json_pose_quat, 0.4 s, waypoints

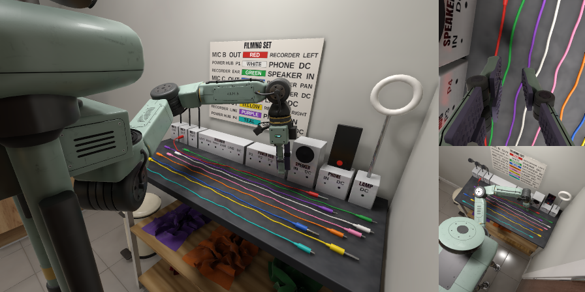R 679 -189 936, 8 -16 -98, -97 -23 -4, 22. Base. Camera 59 -414 1252, 73 58 -37, 63 -78 3
{"arm": {"position": [0.679, -0.189, 0.936], "rotation": [0.037, 0.782, -0.617, 0.080], "gripper": 0.022}, "base": [0.000, 0.000, 0.000]}

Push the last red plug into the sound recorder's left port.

{"arm": {"position": [0.709, -0.276, 0.901], "rotation": [-0.009, 0.715, -0.694, 0.086]}}
